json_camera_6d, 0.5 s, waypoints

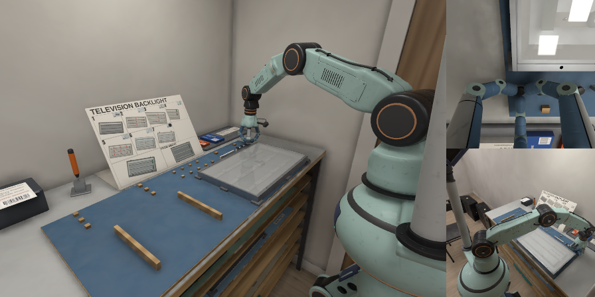R 131 -30 1193, -2 93 37, -93 12 -34, 14, tips 0 -15 133, 14 7 133, -13 7 133. Base. Camera 440, 1 -93 -37
{"arm": {"position": [0.131, -0.030, 1.193], "rotation": [0.361, 0.351, -0.864, -0.932, 0.120, -0.341], "gripper": 0.014, "thumb": [0.000, -0.015, 0.133], "index": [0.014, 0.007, 0.133], "middle": [-0.013, 0.007, 0.133]}, "base": [0.000, 0.000, 0.000]}

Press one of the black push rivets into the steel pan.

{"arm": {"position": [0.131, -0.030, 1.193], "rotation": [0.361, 0.351, -0.864, -0.932, 0.120, -0.341], "gripper": 0.000, "thumb": [0.000, -0.010, 0.130], "index": [0.006, 0.004, 0.130], "middle": [-0.006, 0.004, 0.129]}, "base": [0.000, 0.000, 0.000]}
